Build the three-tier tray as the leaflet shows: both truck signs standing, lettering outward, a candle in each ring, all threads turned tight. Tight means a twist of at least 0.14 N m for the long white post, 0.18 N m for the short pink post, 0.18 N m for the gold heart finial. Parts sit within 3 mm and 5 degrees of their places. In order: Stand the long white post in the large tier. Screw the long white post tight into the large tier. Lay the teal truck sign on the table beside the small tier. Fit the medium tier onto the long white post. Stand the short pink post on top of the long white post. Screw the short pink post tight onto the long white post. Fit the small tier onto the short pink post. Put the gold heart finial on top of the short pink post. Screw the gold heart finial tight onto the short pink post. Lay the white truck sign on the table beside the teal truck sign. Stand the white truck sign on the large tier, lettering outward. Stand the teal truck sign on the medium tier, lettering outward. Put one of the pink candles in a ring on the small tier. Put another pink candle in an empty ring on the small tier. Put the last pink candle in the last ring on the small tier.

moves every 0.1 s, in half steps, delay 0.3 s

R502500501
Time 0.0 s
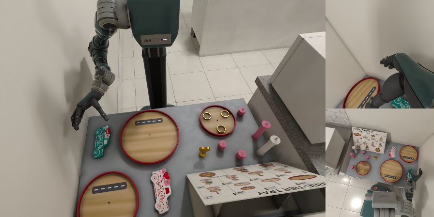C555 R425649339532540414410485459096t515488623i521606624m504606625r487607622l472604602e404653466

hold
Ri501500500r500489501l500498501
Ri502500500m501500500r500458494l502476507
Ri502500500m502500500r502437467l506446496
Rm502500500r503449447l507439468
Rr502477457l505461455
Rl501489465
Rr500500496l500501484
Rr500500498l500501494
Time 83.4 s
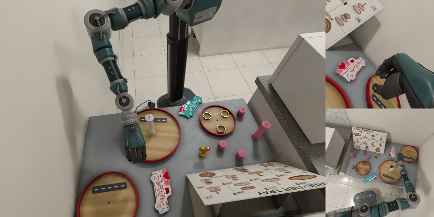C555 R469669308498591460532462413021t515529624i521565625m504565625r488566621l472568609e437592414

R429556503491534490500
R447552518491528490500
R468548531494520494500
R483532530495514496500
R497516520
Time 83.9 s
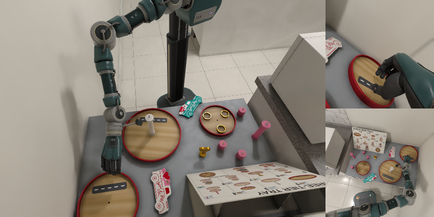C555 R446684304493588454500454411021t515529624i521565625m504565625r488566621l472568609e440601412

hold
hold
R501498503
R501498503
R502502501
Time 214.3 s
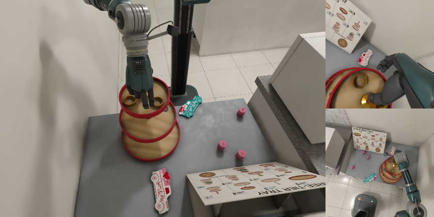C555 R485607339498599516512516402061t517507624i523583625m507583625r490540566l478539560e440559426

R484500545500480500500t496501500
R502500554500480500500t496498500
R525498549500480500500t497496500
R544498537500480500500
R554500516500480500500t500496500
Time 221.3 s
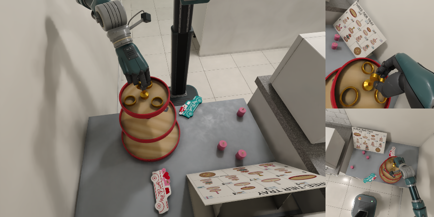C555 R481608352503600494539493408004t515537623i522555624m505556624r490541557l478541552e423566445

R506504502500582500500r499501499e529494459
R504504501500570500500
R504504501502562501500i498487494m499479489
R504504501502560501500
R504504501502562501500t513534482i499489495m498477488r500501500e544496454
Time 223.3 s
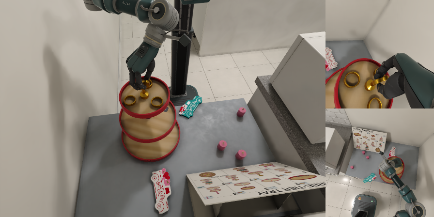C555 R482608352495600495429493430010t505534622i522553623m508565626r490543556l478542551e439564426

R501498504500498500500i501505501m499499500r500499504l501500503
R501488503500490500500t502500501r500500504l500500503
R503474503500482500500m500498500l500500502
R503460503500474500500r500500502
R501456504500470500500r500500502l501500501
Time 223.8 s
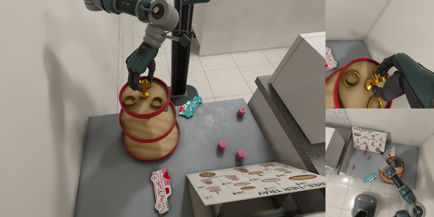C555 R482608352495600495430493429029t514525624i523567625m507569625r490540563l478540557e439564427

R501470503500478500500i500501500r500500501l501500501
R501488503
hold
Rl500499501
hold
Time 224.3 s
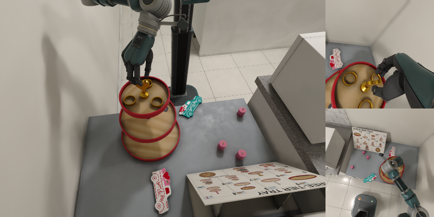C555 R482600352496600495445493417029t514525624i524568625m507568625r490540566l479540559e435562430

hold
R501472503
R501446503e502478501
R503436503e504472499
R502446505
R503466503
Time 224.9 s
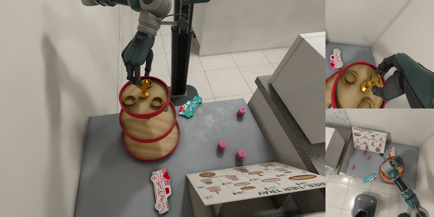C555 R482597352496600494444493417029t514525624i524568625m507568625r490540566l479539560e435559430

hold
R501498503
hold
hold
hold
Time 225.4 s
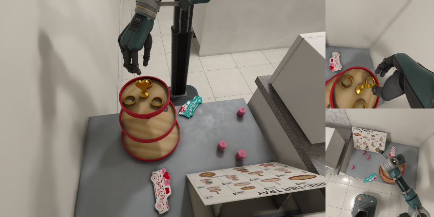C555 R482588352496600494444493417029t514525624i524568625m507568625r490540566l479539560e436556430

B502499502
B508494507
B516488514
B525481522
B533476530
B540471536
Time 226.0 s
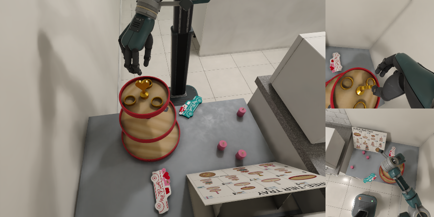C555 R484587349496600494446493416029t514525624i524568625m507568625r490540566l479539560e436556425

B546468540
B550465543
B552464546
B552463547
B552464546
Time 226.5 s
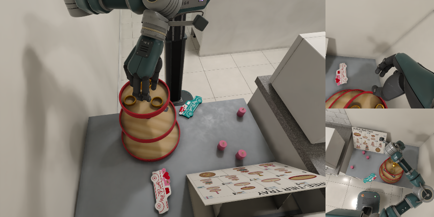C555 R493588319497600494457493410029t514525624i524568625m507568625r490540566l479539560e436557390

B550465544
B546467541
B540471537
B534475531
B527481524
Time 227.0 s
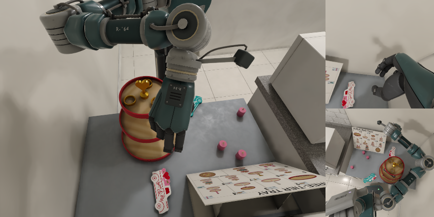C555 R511588286498600494472493404029t514525624i524568625m507568625r490540566l479539560e443556346

B519486517
B510493509
hold
hold
hold
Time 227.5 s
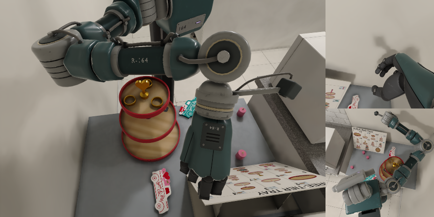C555 R522588270499600494480494402029t514525624i524568625m507568625r490540566l479539560e449556325

hold
hold
hold
hold
hold
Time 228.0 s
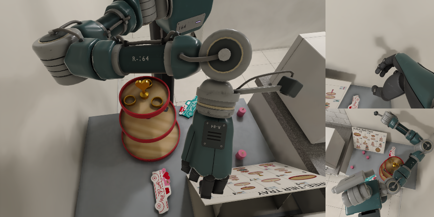C555 R522588271499600494480493402029t514525624i524568625m507568625r490540566l479539560e449556326

R498512506507486505500t501497500i500503500m500503500
R494532506516470508500t501492500i500509500m500509500
R485562507524456510500t500486500i500514500m500514500
R479584512528446512500t500483500i500516500m500517500
R473604516526440511500t500482500i500517500m500517500
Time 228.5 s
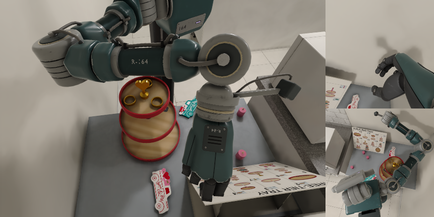C555 R521591272496600499490498400035t515522624i524572625m507572625r490540566l479539560e448558326

R474610521523438506500t500486500i500513500m500513500
R471612522520438503500e459532520
R472612520516438501500e468528519
R472612520513438498500
R474612521512438496500
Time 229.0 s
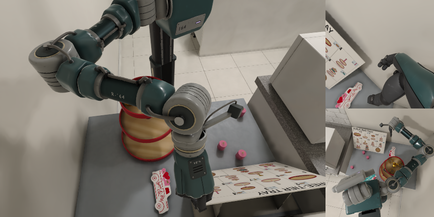C555 R514617276484597516540521411081t515499625i524595625m507594625r490540566l479539560e439566330

R471612522508440494500
R471612522505440491500
R471612522502440488500
R469612521501440485500
R469612521500440483500e504542506
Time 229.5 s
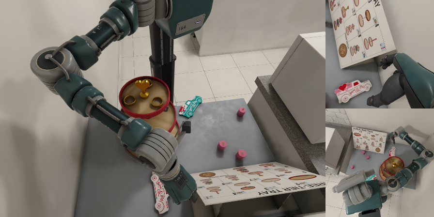C555 R506647280479597515581526448082t515498625i524595625m507595625r490540566l479539560e433575334

R471610522496440480500e512548502
R474604519495444479500
R479594518493448478500
R484574516492458480500
R490552511493468483500
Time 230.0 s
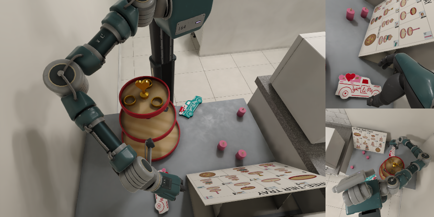C555 R499676284489599506599511496082t515498625i524595625m507595625r490540566l479539560e435587335

R495526507495482490500
hold
hold
hold
hold
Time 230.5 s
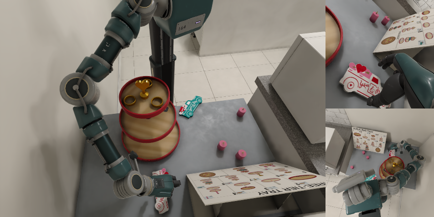C555 R497688286501600500598499519082t515498625i524595625m507595625r490540566l479539560e438596337

hold
R500498500
hold
R499498502500498500500
R501498503
R501498503
hold
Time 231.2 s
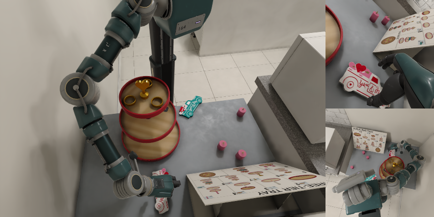C555 R496688286501600500598499519082t515498625i524595625m507595625r490540566l479539560e438596337

R499508502
R499524502
R501538504
R501544504
R499538504
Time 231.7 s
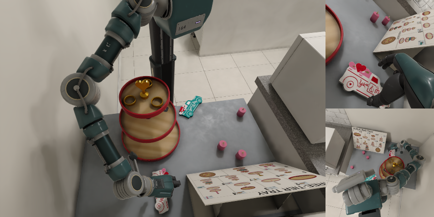C555 R496689286500600500598499520082t515498625i524595625m507595625r490540566l479539560e439598337

R499530502
R501518503
hold
hold
Rt500502500i500497500m499497500
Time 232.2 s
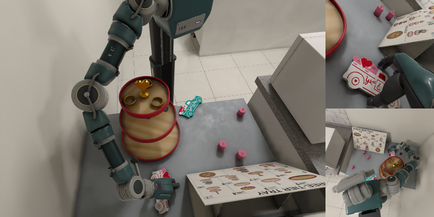C555 R496699286501600500598499520082t515498625i524595625m507595625r490540566l479539560e444604337

Rt500504500i500495500m499495500
Ri500495500
Rt500505500i500495500m500494500
Rt500505500i500495500m500495500
Rt500505500i500494500m500495500
Rt500506500i500495500m500495500
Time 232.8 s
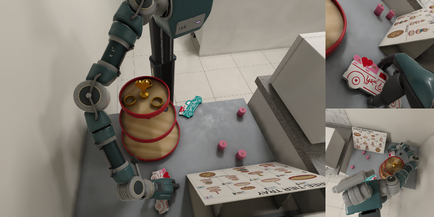C555 R496699286501600500598499520076t515500624i524590625m506592625r490540566l479539560e444604337

Rt500506500i500495500m500495500
Rt500502500i500495500m500495500
Rt500501500i500499500m500495500
Rt500506500i500498500m500499500
R499502504t501514500i500495500m500497500r500500498l500501498
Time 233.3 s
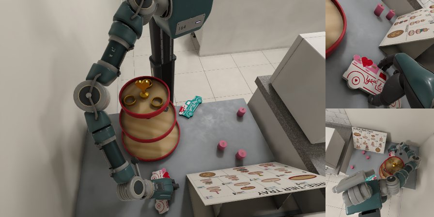C555 R496699286501600500598499520067t515503624i524584625m506584625r490540566l479539560e444604337

Rt501521500i499492500m500494500r500500497l501500497
Rm500492499l501501497
R501500504t501520499i499490499m500491498r500500497l501501497
R501484504i499489499m500490499r500500497e496486494
R501466504l500500498
R501468503m500491499r500500497l500500498
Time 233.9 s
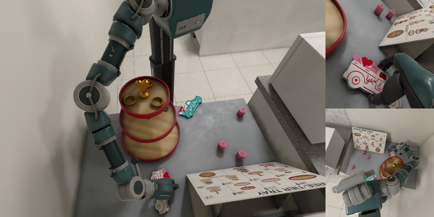C555 R496699286500600500598500520064t515505624i524584625m506584625r490540563l479540556e444604337

R501484504
Rr500501497l500501498
hold
R501496504
R504480514r500501498l500501498
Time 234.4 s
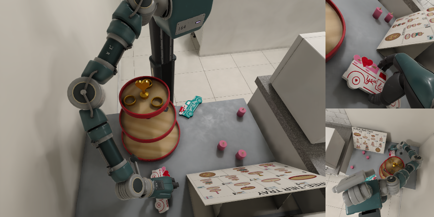C555 R496695286500600500598499520064t515505624i524584625m506584625r490540559l479540553e441600336

R507460523
R516440533
R524426542500498500500r500502499
R533416545
R541412546500496500500
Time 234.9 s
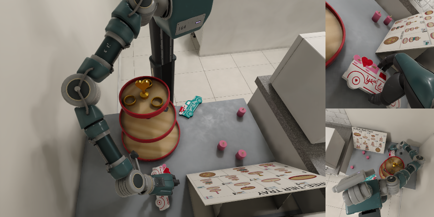C555 R498688290500600500598500520064t515505624i524584625m506584625r490542556l478542551e436595338

R553412544500496500500
R561416543500496500500e496466492
R569420539500496500500
R573424534500494500500
R578428531
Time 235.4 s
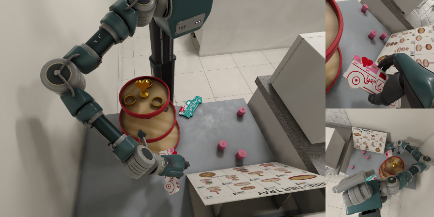C555 R509666300500600500597500523064t515505624i524584625m506584625r490543555l478542550e429584339

R583432529
R591438525
R594444522
R597450519e564494463
R598454515500502500500e570492463
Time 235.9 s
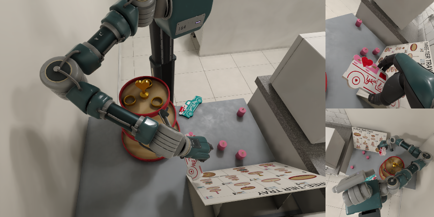C555 R530648308500600500597500525064t515505624i524584625m506584625r490543555l478542550e436582333

R592464509500504500500e571494467
R582476507501506498500
R559494501501508498500
R535506497500508500500
R513508498
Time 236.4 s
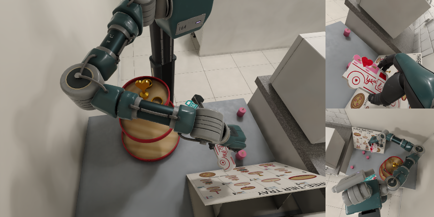C555 R554638310500600500597500523064t515505624i524584625m506584625r490543555l478542550e454580324

hold
R501500503498500499500
hold
hold
hold
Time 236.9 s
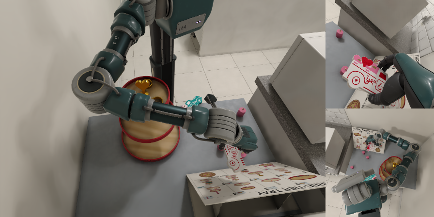C555 R558639309500600500598500519064t515505624i524584625m506584625r490543555l478542550e458581323

hold
R501498504
hold
R501500504
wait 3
B499502498
B496506494
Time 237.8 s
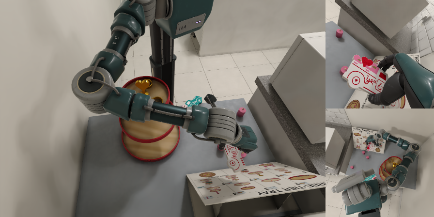C555 R559640309500600500598500519064t515505624i524584625m506584625r490543555l478542550e458581323

B492513488
B488521481
B484529475
B481535468
B477541463
B475546458
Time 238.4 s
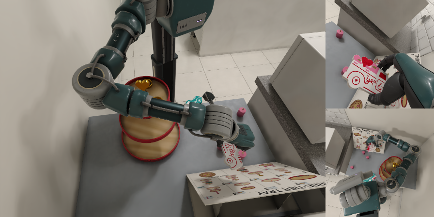C555 R557640313500600500599500515064t515505624i524584625m506584625r490543555l478542550e456581334

B472551454
B471555449
B469559446
B468562444
B466565442
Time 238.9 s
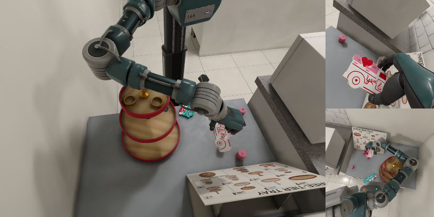C555 R552640332500600500600500499064t515505624i524584625m506584625r490543555l478542550e457581367

B466566440
B466566440
B466565441
B466564442
B467562444
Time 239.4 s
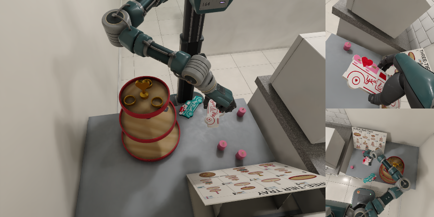C555 R551640354500600500598500480064t515505624i524584625m506584625r490543555l478542550e465581410

B469559446
B471556450
B473551453
R502498501 B475546458
B478540463
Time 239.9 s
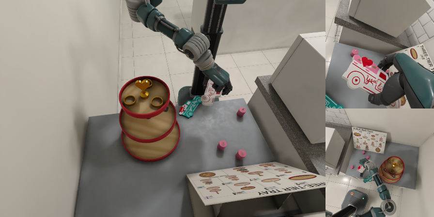C555 R555640379500600500591500459064t515505624i524584625m506584625r490543555l478542550e481581449

B481534469
B485527475
B488520481
B492513488
B496506494
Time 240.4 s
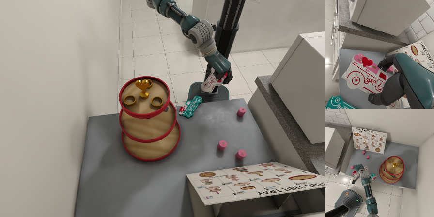C555 R560640392500600500586500448064t515505624i524584625m506584625r490543555l478542550e495581472

hold
hold
hold
hold
hold
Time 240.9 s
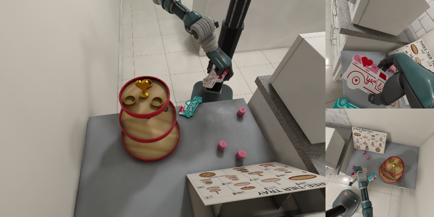C555 R560640395500600500584500446064t515505624i524584625m506584625r490543555l478542550e498581476

hold
hold
hold
R506506502500516500500
R508514503500536500500
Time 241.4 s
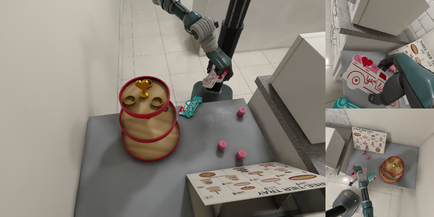C555 R561640395500600500584500446064t515505624i524584625m506584625r490543555l478542550e498581476

R511528504500554500500
R515540505499564502500
R521554505502570501500e510546501
R525558502500574500500e520568496
R523564502500578500500
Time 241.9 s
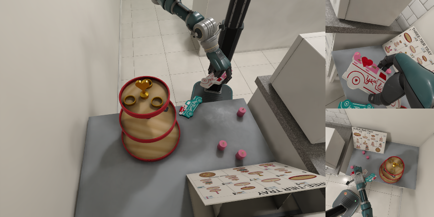C555 R562645396499600500561501421064t515505624i524584625m506584625r490543555l478542550e497582477

R523562502497578501500
R525564502497578501500
R525566502499578502500
R523570502500576500500e568570469
R522572503499576502500t502520499i500490500m499491498e574566469
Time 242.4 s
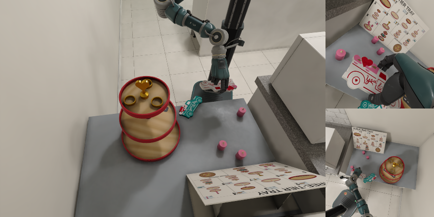C555 R568662396500600501498501400064t515505624i524584625m506584625r490543555l478542550e505601474

R522572503501578503500e583566469
R522572503501578503500e590564474
R520570503499576502500e593558477
R520568505499572502500e591544476
R518562504501566503500e584532478
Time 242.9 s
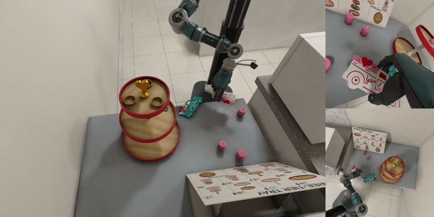C555 R573680396499600501435501424064t515505624i524584626m506584625r490543555l478542550e525618467

R514552503499556502500e576524482
R509540503500544500500
R506528502500532500500
R502520501500518500500
R502514501
